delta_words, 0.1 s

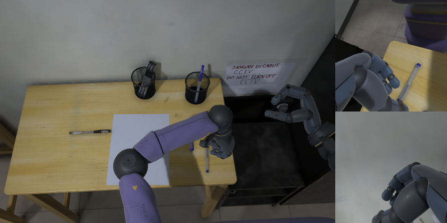R 250 604 379, -93 13 35, 29 -31 90, 19, tips 19 1 106, 26 36 98, 7 36 98. L 151 958 393, -39 90 19, -81 -43 39, 21, tips 17 -2 105, 26 -38 98, 7 -38 98. Camera 1012, -1 87 50, 100 1 0

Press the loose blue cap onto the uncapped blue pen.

R right 12 down 17 tipaway 2 ccw 3 tipright 6 close 1t500499500i500500500m500499500 L left 3 up 5 away 2 cw 9 tipleft 1 open 1t500500500i500500500m500500500
